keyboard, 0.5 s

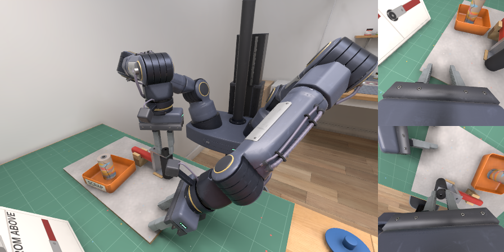R -80 283 415, 0 100 0, -99 0 11, 23. L -86 372 270, -73 66 18, 24 0 97, 44. Base. Camera 396, -2 45 89, 100 4 0

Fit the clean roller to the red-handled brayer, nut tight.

R> e43 x23
